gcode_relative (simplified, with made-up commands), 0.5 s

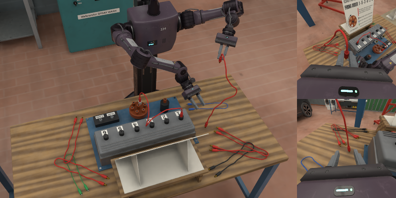R 555 134 99, 88 25 -41, 32 -94 10, 46. L 514 231 427, 58 -49 -65, -64 -77 0, 14. Base. Camera 1624 -562 1590, -62 21 -76, 32 95 1

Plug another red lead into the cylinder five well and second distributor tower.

T1 G91 G1 X26.8 Y2.9 Z-27.4 A-4.6 B6.2 C-4.9 S45.6
T2 G91 G1 X0.0 Y0.0 Z0.0 A0.0 B0.0 C0.0 S0.0
